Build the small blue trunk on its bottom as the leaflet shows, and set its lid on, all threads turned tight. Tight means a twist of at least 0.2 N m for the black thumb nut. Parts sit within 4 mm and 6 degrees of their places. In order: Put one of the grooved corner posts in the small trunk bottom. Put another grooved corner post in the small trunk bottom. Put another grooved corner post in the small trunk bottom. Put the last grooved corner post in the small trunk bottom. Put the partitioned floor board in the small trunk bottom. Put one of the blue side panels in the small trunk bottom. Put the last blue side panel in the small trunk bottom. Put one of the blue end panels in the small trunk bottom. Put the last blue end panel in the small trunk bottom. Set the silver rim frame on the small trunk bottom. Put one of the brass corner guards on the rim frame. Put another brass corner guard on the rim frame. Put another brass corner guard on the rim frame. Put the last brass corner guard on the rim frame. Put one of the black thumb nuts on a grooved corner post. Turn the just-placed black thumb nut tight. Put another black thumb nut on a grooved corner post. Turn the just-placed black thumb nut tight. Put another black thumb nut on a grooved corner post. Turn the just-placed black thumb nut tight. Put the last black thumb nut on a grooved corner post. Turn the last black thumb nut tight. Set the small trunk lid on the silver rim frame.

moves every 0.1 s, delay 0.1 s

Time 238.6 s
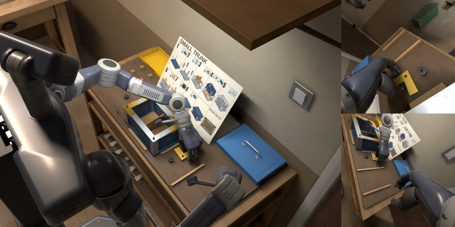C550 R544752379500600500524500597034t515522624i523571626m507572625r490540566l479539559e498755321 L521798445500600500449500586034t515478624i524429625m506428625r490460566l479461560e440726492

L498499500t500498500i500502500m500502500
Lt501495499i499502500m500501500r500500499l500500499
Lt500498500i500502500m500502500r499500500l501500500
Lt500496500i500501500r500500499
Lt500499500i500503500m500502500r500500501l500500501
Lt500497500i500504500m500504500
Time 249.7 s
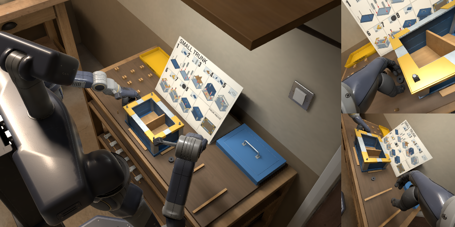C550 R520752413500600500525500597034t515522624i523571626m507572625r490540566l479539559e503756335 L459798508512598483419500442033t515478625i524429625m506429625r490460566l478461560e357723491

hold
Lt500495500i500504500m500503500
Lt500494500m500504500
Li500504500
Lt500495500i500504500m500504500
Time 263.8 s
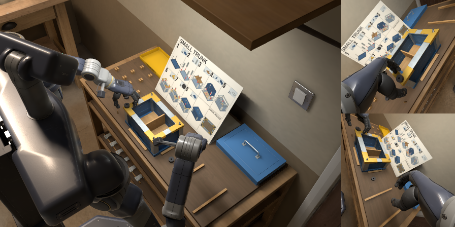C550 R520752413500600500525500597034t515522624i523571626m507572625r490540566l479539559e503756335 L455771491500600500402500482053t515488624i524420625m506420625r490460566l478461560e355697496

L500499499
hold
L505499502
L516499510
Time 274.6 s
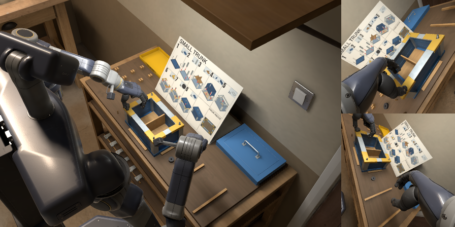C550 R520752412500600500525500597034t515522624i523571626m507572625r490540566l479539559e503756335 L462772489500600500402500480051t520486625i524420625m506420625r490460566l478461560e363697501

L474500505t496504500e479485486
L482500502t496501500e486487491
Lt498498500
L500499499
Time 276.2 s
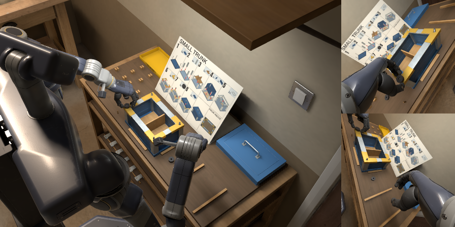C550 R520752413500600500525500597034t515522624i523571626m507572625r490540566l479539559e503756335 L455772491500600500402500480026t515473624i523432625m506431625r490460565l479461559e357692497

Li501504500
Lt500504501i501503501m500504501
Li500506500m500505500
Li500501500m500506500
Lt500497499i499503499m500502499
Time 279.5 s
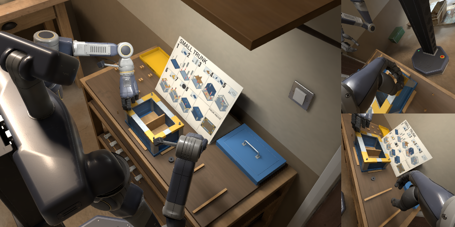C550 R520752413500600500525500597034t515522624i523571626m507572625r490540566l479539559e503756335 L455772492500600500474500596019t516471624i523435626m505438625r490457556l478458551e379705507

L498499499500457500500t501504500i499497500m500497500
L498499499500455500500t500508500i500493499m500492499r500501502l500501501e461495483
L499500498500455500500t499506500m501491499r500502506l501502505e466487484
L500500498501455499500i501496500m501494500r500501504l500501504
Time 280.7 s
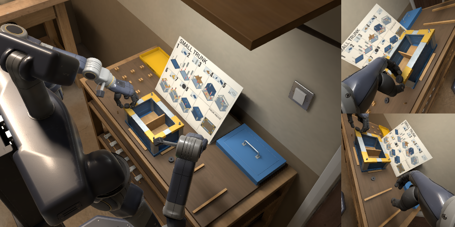C550 R520752413500600500525500597034t515522624i523571626m507572625r490540566l479539559e503756335 L455772491500600500402500482025t515474624i524434625m506433625r490460566l478461560e356693497

L499500500500503500500t500497500i500505500m500505500
L500500499500514501500t500497500i500499500m500505500
L500500499500520501500t500497500i500499500m500500499
L499500500501522500500t500497501m500499500e506491503
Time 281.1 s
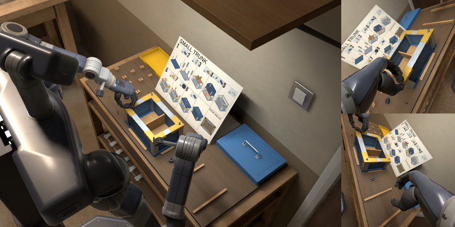C550 R520752413500600500525500597034t515522624i523571626m507572625r490540566l479539559e503756335 L455772491499600500400499499020t515471624i524435625m506437625r490460566l478461560e360685499

L499499500501522499500t500501500i500501500m500501500e493524498
L499499499500522499500t500493498i499505499m500506499r500500499l501500499e492539497
L500499499500528500500t500488496i499507498m500508497r500500497l501500497
L500500499500537500500t501487496i499507498m500508497
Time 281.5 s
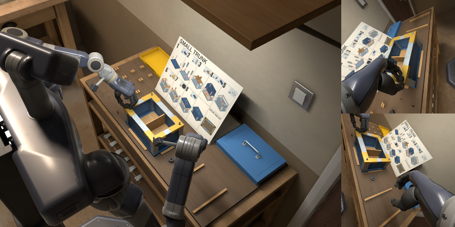C550 R520752413500600500525500597034t515522624i523571626m507572625r490540566l479539559e503756335 L455772492500600500404500529018t516470624i524436625m506437626r490460566l479461559e358694498

L500499499500543500500t501485495i499508498m500510496r500500497
L500499499500545500500t501483494i499508497r500500497l501500497
L500499499500545500500m499510495e539507518
L500499499500545500500m499510496r500500497
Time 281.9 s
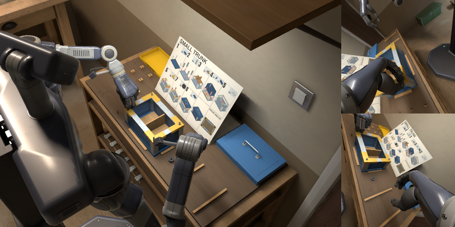C550 R520752413500600500525500597034t515522624i523571626m507572625r490540566l479539559e503756335 L456772492501600500448501586016t517469624i524437625m506438625r490460561l479461555e371706504

L500499499501540500500t500483495i498508498r500499497l500500498e540498514
L500498499501533500500t499484495l500500498
L499499499500522501500t499481493i498510497m500510495r500499497l500500498
L499499499500510501500t499483494i499509497m500510495l500499498
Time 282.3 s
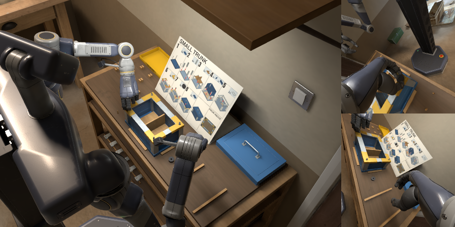C550 R520752413500600500525500597034t515522624i523571626m507572625r490540566l479539559e503756335 L456772492500600499496501600016t516469624i524437625m505438625r490459558l479461553e385706508

Lm500510496r500499498
hold
Lr499499499l500499499
L499498499500494500500t500492498i499504499m500505498
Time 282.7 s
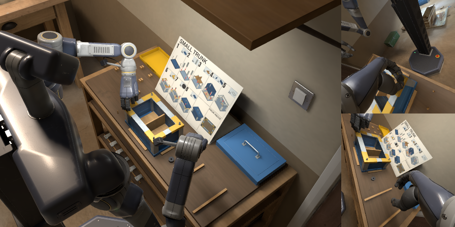C550 R520752413500600500525500597034t515522624i523571626m507572625r490540566l479539559e503756335 L456772492500600500498500600016t516468624i524437625m505438625r490458556l478459551e385706509

L499498499500485500500t501500500i499500500m500501500r500501500l500500501e485499497
L498498499501475500500t501502500i500498500m500499500l500501501
L498498499501464500500t501503500i500497500m500497500e467498490
L499499499500457500500t500503500i500496500m500496499
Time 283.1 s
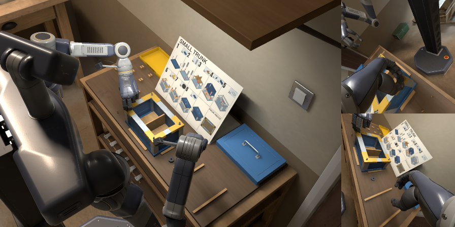C550 R520752413500600500525500597034t515522624i523571626m507572625r490540566l479539559e503756335 L455772491500600500461500592020t516471624i524435625m505436626r490459557l478460552e375705506

L499499499500456499500t500506500i500494500m500492499r500500502l501500502e461497483
L499499499500456499500t499505500i500496500r500501504
L499499499500455500500t499504500i500497500m501496500l501501505e473481486
L500500499500460500500r500500506l500501503
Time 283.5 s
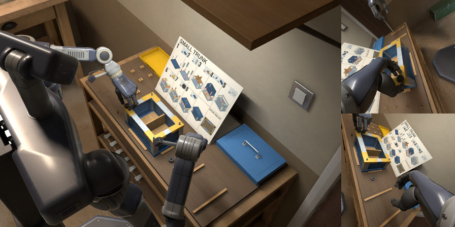C550 R520752413500600500525500597034t515522624i523571626m507572625r490540566l479539559e503756335 L455772492500600500412500547032t515476624i524429625m505429625r490460560l479460554e360701499

L500500499501469500500e494469497
L500499498501474500500l500500502e503464501
L499499498500476499500t500498500i500502500m500502500r500500503l501500503
L499500497499476499500t500496500i500504500m500504500e496501497
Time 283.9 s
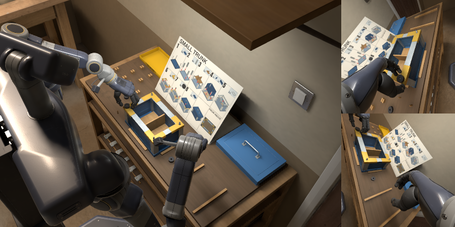C550 R520752413500600500525500597034t515522624i523571626m507572625r490540566l479539559e504756335 L455772492499600501400499510033t515477624i524429625m506429625r490460564l478461557e359690498

L499501498499476500500i500504500e488530494
Re499499500 L500500500500482500500t500497500i500504500m500504500l500500501
L500499501501492500500t500497500i500504500m500504500
L500499500501505500500i500504500m500504500
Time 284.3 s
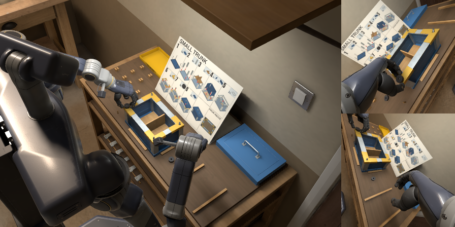C550 R520752413500600500525500597034t515522624i523571626m507572625r490540566l479539559e504756335 L455772491500600500402500481023t515473624i524434625m506435625r490460566l479461560e355696496

L500500499500516500500t500497500i500504500m500504500
L499500499500522500500t500497500i500505500m500499500
L499500501501523500500t500501500i500505500e503498502
L500499501501523500500t500494499i499503499m500503499r500500499l500500499e493530498
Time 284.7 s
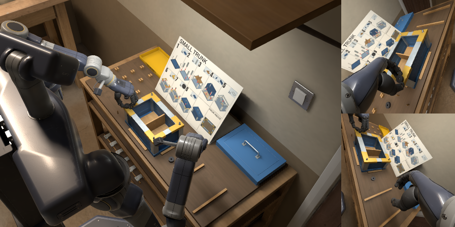C550 R520752413500600500525500597034t515522624i523571626m507572625r490540566l479539559e503756335 L455772491500600500400500505019t516471624i524437626m506436625r490460566l479461560e359687498

L499499500500526500500t501482495i498507497m500509497r500500497l500500498e495541498
L499500500499533500500t502472490i497512495m499514495l501500497
L500500499500541500500i498515494r500500497
L500499499500545500500t500483494i498514496m500508497r500500497l501499497
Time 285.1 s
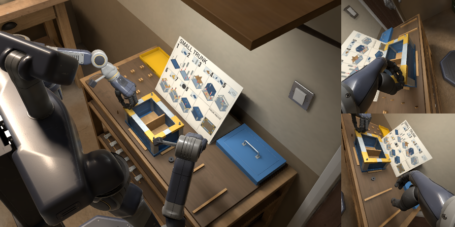C550 R520752413500600500525500597034t515522624i523571626m507572625r490540566l479539559e503756335 L455772492500600500417500556015t516468624i524436625m505440624r490460563l479461557e361704499

L500499499500545500500i498513496r500500497e537508518
L500499499500545500500r500500497l500500498
L500499499500543500500t500481493r500500497l500500498e542499516
L499499499500537500500i498514496l500500498
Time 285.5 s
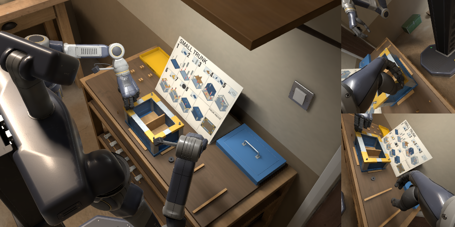C550 R520752413500600500525500597034t515522624i523571626m507572625r490540566l479539559e503756335 L456772492500600499471501596015t517468624i523436626m506440624r491460560l479461554e378707506

L499499499501529500500t500479492i498515495m499508497r500499497l500499498
L499499499501516500500t500476491i498517494m499510496l500499498
Lt500475490
Lt499475490r499499499l500499499
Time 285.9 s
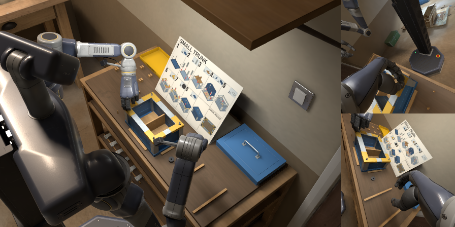C550 R520752413500600500525500597034t515522624i523571626m507572625r490540566l479539559e503756335 L456772491500600500498500600015t517468624i523436626m505441624r491459557l479459552e385707508

hold
L499499500500499500500t499481493i498513495m500507497
L498499500500491500500t499494498i499505499m500502499r501500500e493497499
L498498499500480500500t500501500i500499500m500499500l500501500
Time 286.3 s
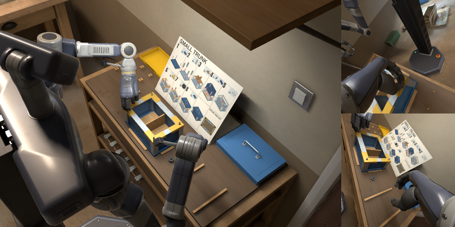C550 R520752413500600500525500597034t515522624i523571626m507572625r490540566l479539559e503756335 L456772492500600500492500600015t517468624i523436626m505440624r490459557l478459551e383706508

L498498499500469500500t500502500i500498500m500498500
L498499499500460500500t501503500i500497500m500498500e462501487
L498499499500456500500t501503500i500495500m500497500
L499499499500455500500t500507500i500494500m500492500r499501504l501501502e462493483
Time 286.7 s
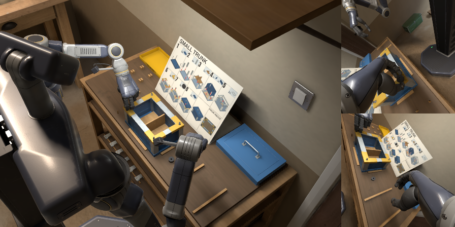C550 R520752413500600500525500597034t515522624i523571626m507572625r490540566l479539559e504756335 L455772492500600500440500580023t517472624i523433626m505435625r491459557l478460551e368706503

L500499499500454500500t499506500m501491499l501501505
L499500499501456500500m501494500r499499505e473481486
L500499498501463499500t499501500r500500505e487471493
L500499498500470499500m500501501r500500504l500500502e497464499
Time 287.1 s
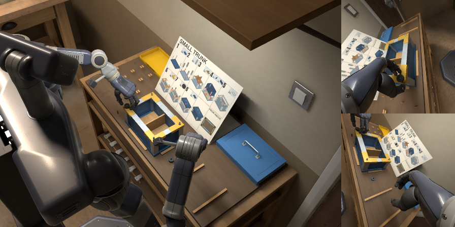C550 R520752413500600500525500597034t515522624i523571626m507572625r490540566l479539559e503756335 L455772492499600501406499534034t516478624i523428626m506428625r490459562l479461556e358701498

L499499498500473499500i500502499m500500501r500501504l500500504e502471500
L499500497500474500500t499496500i500506499m500505500l500500503e498496498
Re501499500 L500501497499474500500m500505500e492521495
L500500500500480499500m500506499
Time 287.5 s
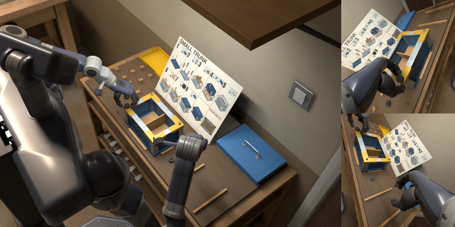C550 R520752413500600500525500597034t515522624i523571626m507572625r490540566l479539559e504756335 L455772491500600500401499488028t515475624i523433625m506432625r490460566l479461559e356695497

Lt500497500i500503500m500505500
L500499499500504500500t500497500i500503500m500505500
L500500499500515500500t500497500m500504500e508481505
L500500500501522500500t500497500i500504500m500505500e510479506
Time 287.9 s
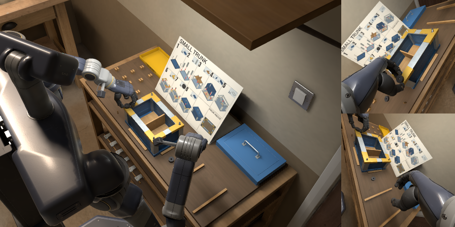C550 R520752413500600500525500597034t515522624i523571626m507572625r490540566l479539559e504756335 L455772491500600500401500487021t515472624i523435625m506437625r490460566l479461559e355696496

L499500500501525500500t500496500i500498500m500499500e505497503
L499499500500527500500t500494499i500502500m500503499r500500499e498526499
L499499500500530500500t501484495i499507498m500507497r500500497l500500498e500544498
L500499499500537500500t502475490i498514495m500512494
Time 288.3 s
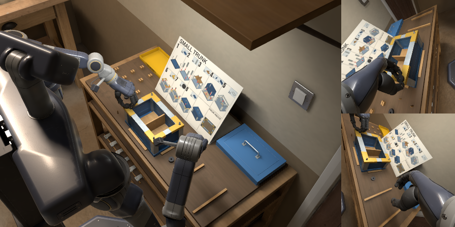C550 R520752413500600500525500597034t515522624i523571626m507572625r490540566l479539559e503756335 L455772492500600501405500532017t516469624i524435625m506439625r490460565l479461559e357702497

L500499498500543500500t502475490i498515495m500512494r500500497l501500497
L500499497500545500500t502476491i498517494m499513494r500500497
L499499497500545500500m499511495r500500497l501499498e539504519
L499499497500545501500t499477491m499509496r500500497l501500498
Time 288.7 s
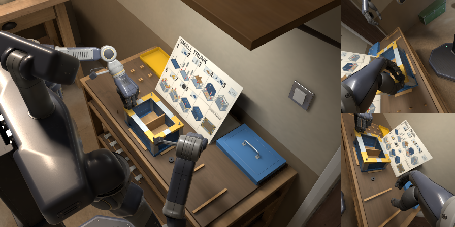C550 R520752413500600500525500597034t515522624i523571626m507572625r490540566l479539559e504756335 L456772492501600500445501583012t518467623i524435625m505445623r490460562l479460556e369709503

L498499497500543501500i498518494m500504498r500500497l500500498
L498499497500536500500e537495512
L497499498501525500500t497476490m501502499r500499497l500500498
L496499498501513501500
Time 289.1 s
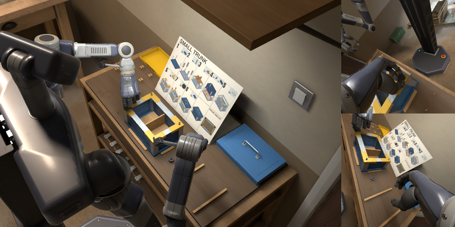C550 R520752413500600500525500597034t515522624i523571626m507572625r490540566l479539559e503756335 L457772492501600499494501600011t519467624i524435626m505446622r490460559l479460554e384708508

L496499499
Lt495476490i497519493r499499499l500499499
hold
L498499499500500500500m500501500l500499499
Lr500499499l500499499
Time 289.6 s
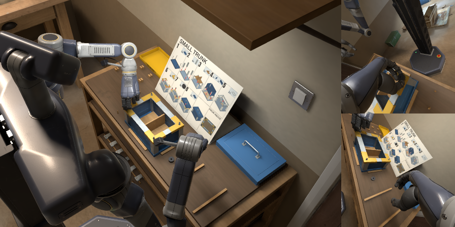C550 R520752413500600500525500597034t515522624i523571626m507572625r490540566l479539559e503756335 L457772492501600499497501600011t518467623i524434626m506446622r490459557l479460552e385708508

hold
hold
L499499499500500500500t495477490r500499499
hold
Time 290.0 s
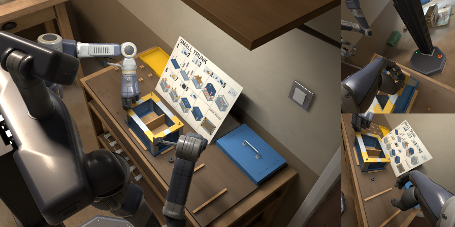C550 R520752413500600500525500597034t515522624i523571626m507572625r490540566l479539559e503756335 L457772492501600498496502600011t518467623i524434626m506446623r490458556l478459551e385708508

hold
hold
L500499499500500500500
Lt494477490i497520493m501500500
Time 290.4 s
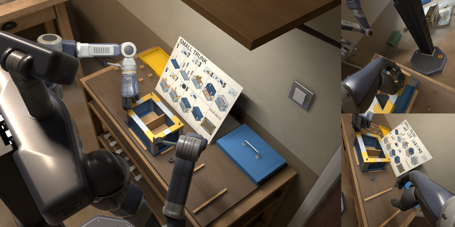C550 R520752413500600500525500597034t515522624i523571626m507572625r490540566l479539559e503756335 L457772492502600497495503600011t518466623i524434626m506446623r490457556l478459551e385708508

hold
hold
Lt499478492i497522492m500503500
L498499500t510482494i497517495m499508496
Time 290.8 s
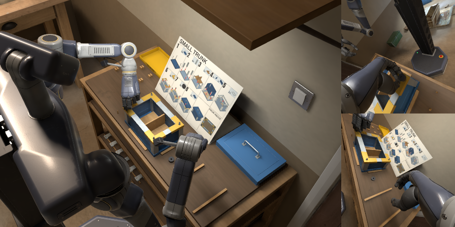C550 R520752412500600500525500597034t515522624i523571626m507572625r490540566l479539559e503756335 L457772491502600497496503600000t507454618i524439625m507444624r490457556l478459551e385709508

Lm499512495
Li497514496m499513494
Li498514495m499511494
L495500503502501501500t508498499i499507497m499503497r500501502l500500501
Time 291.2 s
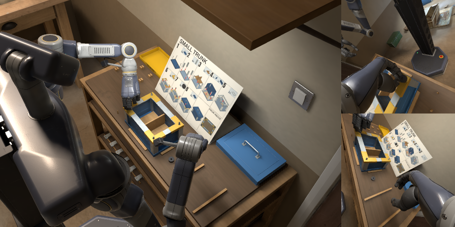C550 R520752412500600500525500597034t515522624i523571626m507572625r490540566l479539559e504756335 L458772491502600497496503600000t509453619i524440626m507445625r490457556l478459551e385709508

L493500503504502502500t507515503i500496499m499491500r500501503l501502506
L493501503t506525504i500489500m500483501r500501506l501502505
Lt507527505i500489500r500501505l500501503
Lt509526504m500490501l500500502
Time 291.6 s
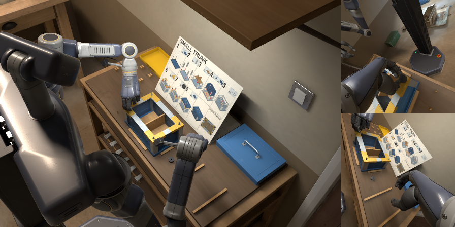C550 R520752412500600500525500597034t515522624i523571626m507572625r490540566l479539559e503756335 L456771491500600500498500600026t512472622i524431625m507430625r490459561l479460556e385707508

Lt506514502i500497500r500500502
Lt501501500m499500500r500500502
Lt498496500r500500502l500500502
Lt498494500i500501500m500501500r500500502
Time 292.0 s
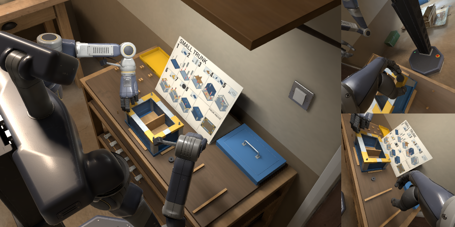C550 R520752413500600500525500597034t515522624i523571626m507572625r490540566l479539559e503756335 L456772492500600500497500600039t516482624i524428625m506428626r490459564l478460558e385707508

L500498499500498500500r500500502
L499498499500489500500l501500501
L498499499500478500500r500501501e478503494
L497500499500466500500e468502490
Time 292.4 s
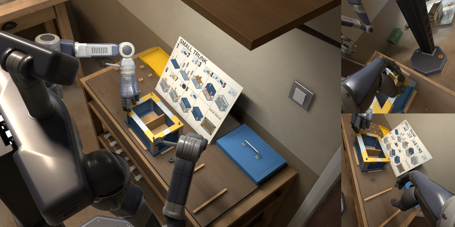C550 R520752413500600500525500597034t515522624i523571626m507572625r490540566l479539559e503756335 L456772492500600500480500598035t515478624i524429625m506428626r490459566l479460559e380708507

L498499499500456500500
L499499499500453500500e458499482
L499499498500455499500
L499499498500462499500e471490485
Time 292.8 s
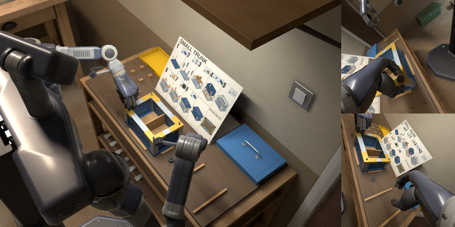C550 R520752413500600500525500597034t515522624i523571626m507572625r490540566l479539559e503756335 L455772492500600500423500563035t515478624i524429625m506428626r490460566l479460559e362708500

L500499498500471500500
L500499499500484500500
hold
hold
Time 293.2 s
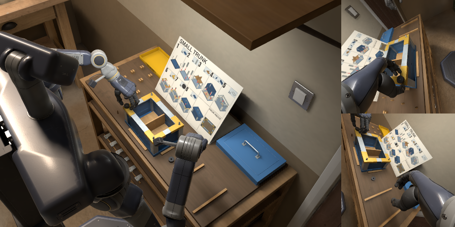C550 R520752413500600500525500597034t515522624i523571626m507572625r490540566l479539559e503756335 L455771491500600500408500540035t515478624i524429625m506428626r490460566l479460559e358704497

hold
hold
hold
L499500499
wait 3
L499500499501500500500
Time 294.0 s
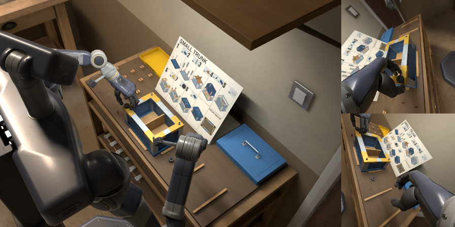C550 R520752413500600500525500597034t515522624i523571626m507572625r490540566l479539559e503756335 L455772492500600500408500540035t515478624i524429625m506428626r490460566l479460559e357704497

L498500498t500497500i500504500m500505500
Lt500496500
L499499499t500496500i500505500m500506500
Lt500496500i500505500m500506500
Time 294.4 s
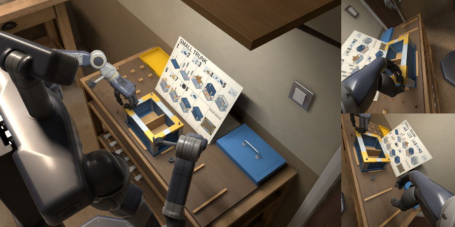C550 R520752413500600500525500597034t515522624i523571626m507572625r490540566l479539559e503756335 L455772491500600500408500540027t515475624i524433625m506433626r490460566l479460559e357704497

Lt500497500m500506500
Lt500497500i500505500m500506500
Lt500496500i500501500m500501499
Li500499500m500500499
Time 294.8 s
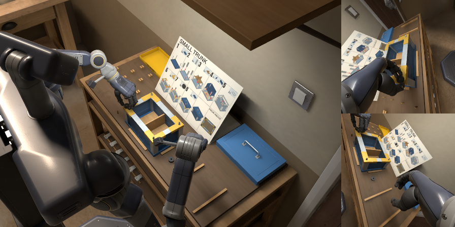C550 R520752413500600500525500597034t515522624i523571626m507572625r490540566l479539559e503756335 L455772491500600500408500540020t515472624i524437626m506437626r490460566l479460559e357704497

Lt500494499i499504499m500506498
Lt502478493i498513496m499514495r500499498l500500498
Lt504465484i497521492m499522490r500500497
Lt505460479i496523490m498523487l501500497
L499499499500502500500t506460479i496523490m497523487r500500497
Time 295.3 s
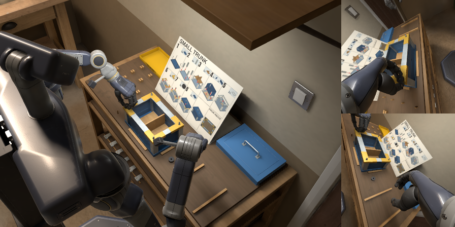C550 R520752413500600500525500597034t515522624i523571626m507572625r490540566l479539559e503756335 L455772492501600501408500540015t515469624i524439625m511439625r490460563l479460557e357704497

L498499498500510501500i496522491m494523488r500500497l501500498
L498499499500519500500l500500498
L499499499500530500500i497524490r500500497l500500498e522509512
L500500499500540500500
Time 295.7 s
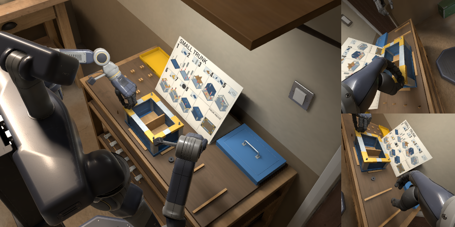C550 R520752413500600500525500597034t515522624i523571626m507572625r490540566l479539559e504756335 L455772492501600501423500564014t518468624i522437626m506441625r490460560l479460555e362707499

L500500499500544500500t502461480i498526489m499520490r500499497l500499498e539503519
L500499498500543500500t498462480i493522490l500499498
L500499498501537500500
L499499498500528500500t490469485m501511493r499499498l500499498e530496510
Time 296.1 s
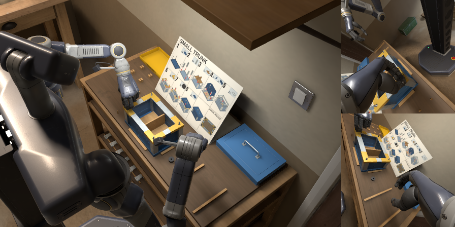C550 R520752413500600500525500597034t515522624i523571626m507572625r490540566l479539559e504756335 L456772492501600500475500597008t528465623i522436626m505447624r491459558l479459552e378709506

L498498498500516501500t488467482i497526488m501511493
Lt486465481i496527488
Lt484465481r500498499
Lt484463480i491523490
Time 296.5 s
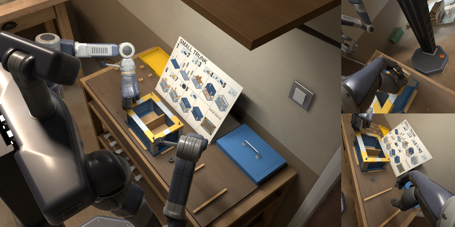C550 R520752413500600500525500597034t515522624i523571626m507572625r490540566l479539559e504756335 L457772492501600500489500599008t530466623i528438626m507448624r490459556l478459551e383707508

L498499499500500500500t483463480m498509494
Lt482463480i494525489
Li501529487
Lt484465481i502531486m501511494
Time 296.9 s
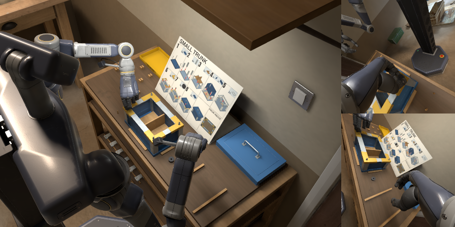C550 R519752413500600500525500597034t515522624i523571626m507572625r490540566l479539559e504756335 L456772492501600499489501599008t527465622i517436626m503447623r490457556l478458551e382708508

hold
L500499499i498529487m502511493
L500499499i495525489
hold
